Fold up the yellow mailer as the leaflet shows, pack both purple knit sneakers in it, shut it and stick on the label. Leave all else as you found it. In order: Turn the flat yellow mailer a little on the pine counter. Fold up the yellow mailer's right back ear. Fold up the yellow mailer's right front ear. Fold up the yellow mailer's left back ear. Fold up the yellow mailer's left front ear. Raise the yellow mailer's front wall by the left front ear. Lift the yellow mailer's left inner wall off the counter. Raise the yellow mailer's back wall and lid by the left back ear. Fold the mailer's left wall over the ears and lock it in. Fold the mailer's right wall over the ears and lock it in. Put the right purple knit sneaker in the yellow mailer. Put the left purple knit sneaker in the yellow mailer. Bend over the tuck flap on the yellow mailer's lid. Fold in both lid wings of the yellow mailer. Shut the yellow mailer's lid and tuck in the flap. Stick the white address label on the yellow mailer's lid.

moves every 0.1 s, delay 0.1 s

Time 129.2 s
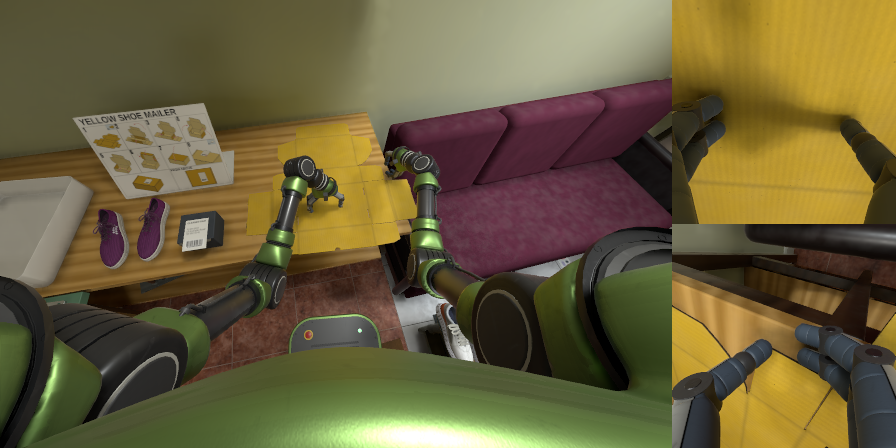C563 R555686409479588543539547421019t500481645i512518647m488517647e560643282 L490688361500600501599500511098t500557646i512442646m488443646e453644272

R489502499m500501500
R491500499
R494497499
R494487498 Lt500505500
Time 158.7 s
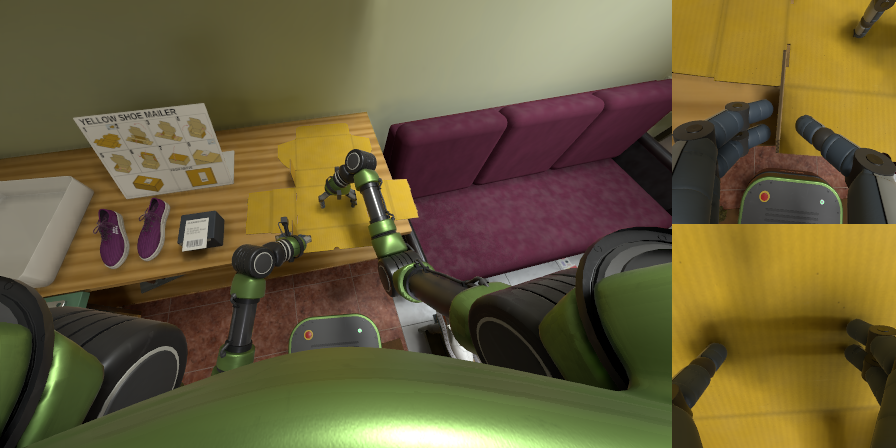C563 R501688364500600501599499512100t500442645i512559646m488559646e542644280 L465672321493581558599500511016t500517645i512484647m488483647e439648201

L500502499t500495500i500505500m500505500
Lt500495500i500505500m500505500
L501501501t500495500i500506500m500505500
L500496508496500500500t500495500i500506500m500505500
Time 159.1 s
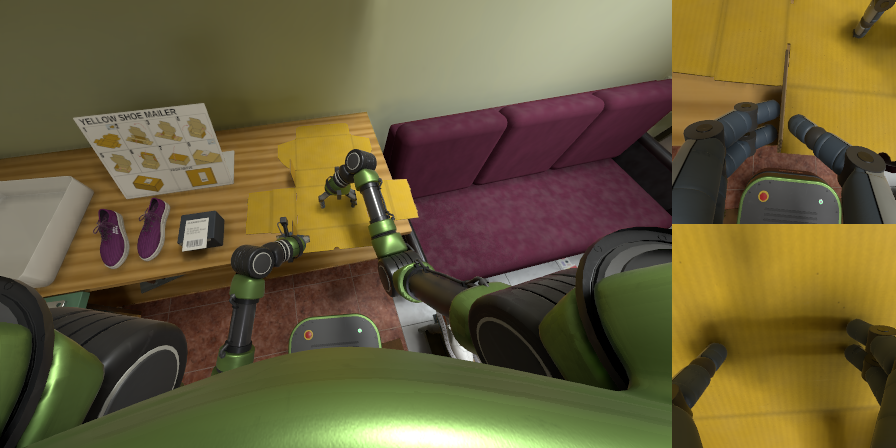C563 R501688364501600501599499512100t500442645i512559646m488559646e542644280 L465672321494581558599499511006t500511645i512489647m488488647e439648200

L499491516492500499500t500495500i500505500m500505500
L498488524488500499500t500499500i500502499m500501500
L497489527487500499500t500491495i500508496m500506497
L497491529486500499500t500483490i500515492m500513493
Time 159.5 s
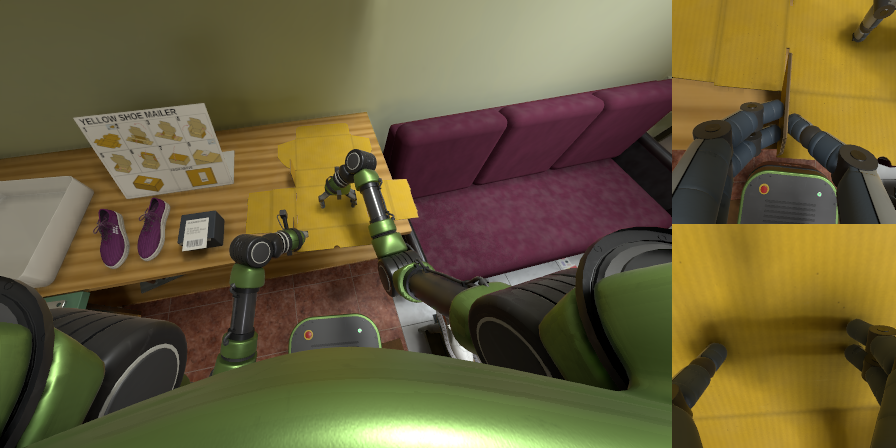C563 R501688364500600501599499512100t500442645i512559646m488559646e542644280 L464669326495586551599499511000t500509646i512492648m488491647e442652215

L497493529486500499500t500477486i500519490m500517491
L497495530487500498500
L497497531487500498500t500479488
L497500532487500498500
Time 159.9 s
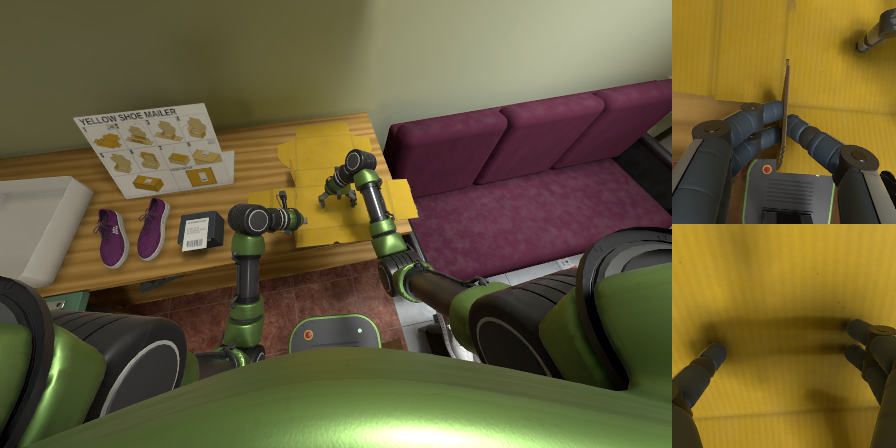C563 R501687364501600501599499511100t500442645i512559646m488559646e542644280 L463667334496593536599500511000t500507645i512493647m488493645e444654235

L497503532487500499500i500519490
L497506531488500499500
L497509530488500499500
L497512529488500498500
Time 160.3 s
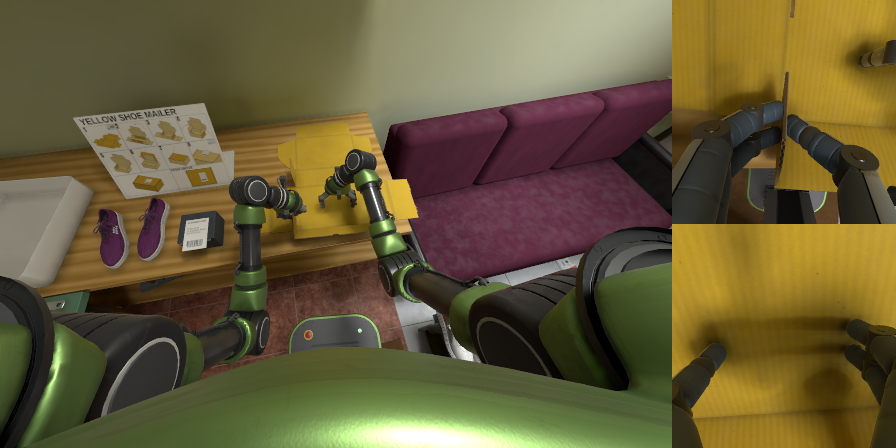C563 R501688364501600501599499511100t500442645i512559646m488559646e542644280 L462668344498598520599500510000t500507645i512493647m488493645e444651252

L497515528488500498500
L498518526488500498500
L498519523489500499500
L499514516492500499500
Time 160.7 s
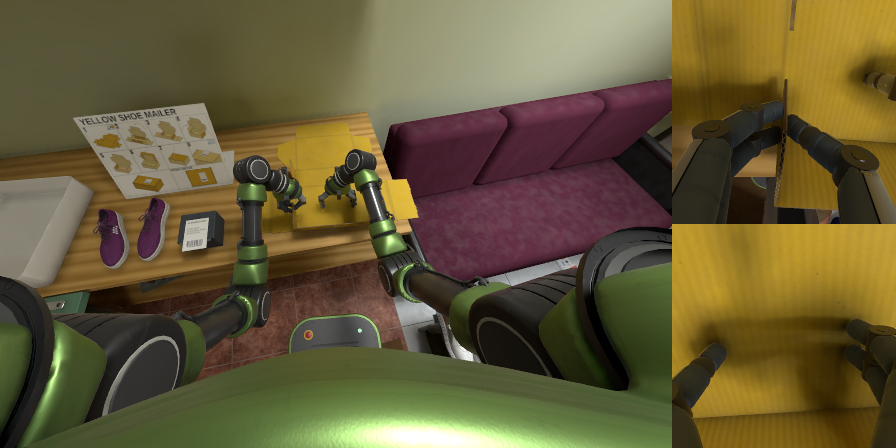C563 R501688364501600501599499511100t500442645i512559646m488559646e542644280 L462673352500600505599500510000t500507645i512493647m488493645e444647265

hold
hold
hold
Lm500515494
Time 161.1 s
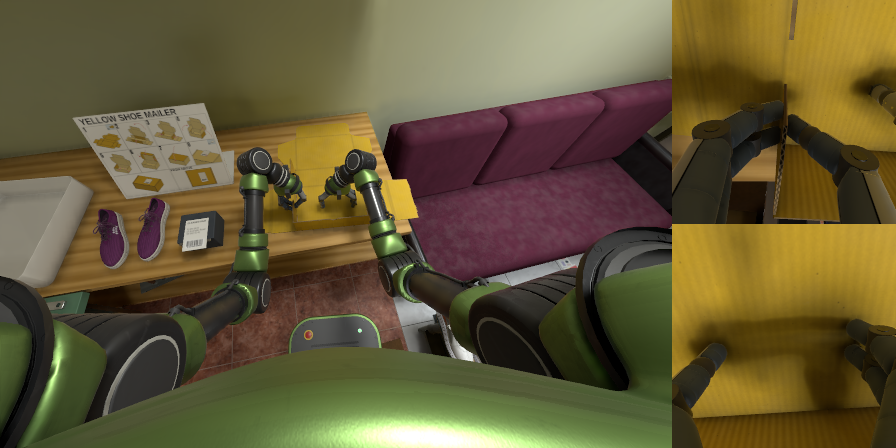C563 R501687364501600501599499511100t500442645i512559646m488559646e542644280 L461675354500600498599500510000t500507645i512493647m488493645e443646268

L500501500500500500500
hold
hold
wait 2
Lt500486493i500513493m500510496
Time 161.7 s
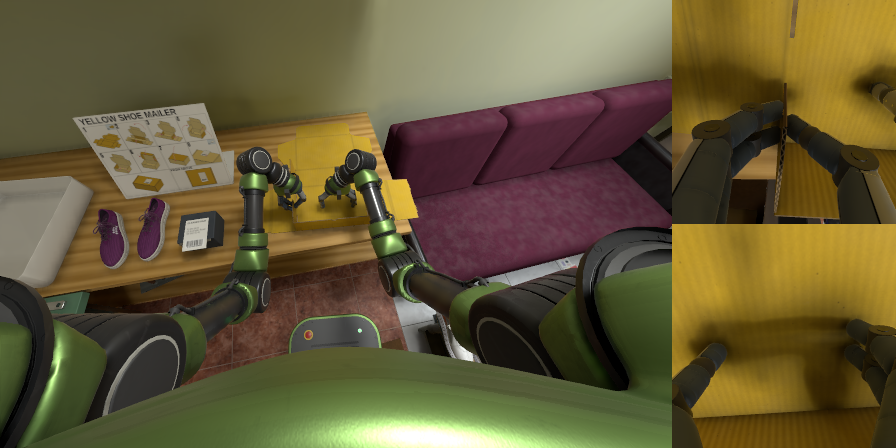C563 R501687364501600501599499511100t500442645i512559646m488559646e542644280 L461674354500600498599500510000t500507645i512492647m488492646e443646268

Lt500497499i500503499m500503500
Lt500501500i500499500m500499500
Lt500502500i500498500m500498500
Lt500503500i500497500m500497500
Lt500505500i500493500m500495500
Lt500509500i500491499m500491500
